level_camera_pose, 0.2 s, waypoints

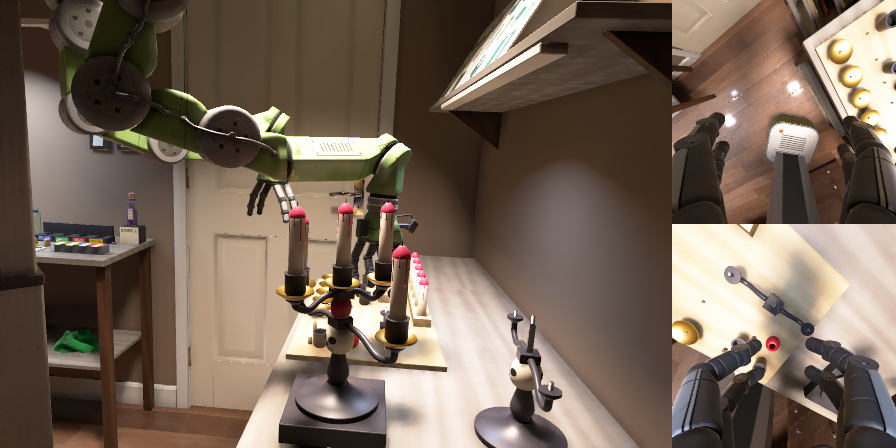R 88 275 887, -4 100 -4, 53 -1 -85, 48, tips 18 -32 146, 18 32 147, -18 32 147, -18 -32 146. L -173 206 1310, 0 100 0, 77 0 -64, 126, tips 18 74 147, 18 -74 147, -18 -74 147, -18 74 147. Base. Camera 1217, 1 17 99, 100 -4 0
R522569472496600496553499415048t500500500i500500500m500500500r500500500 L457551578500600500577500436126t500500500i500500500m500500500r500500500 B500500500

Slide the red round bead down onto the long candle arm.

R514577476498600499543500410048m500501500
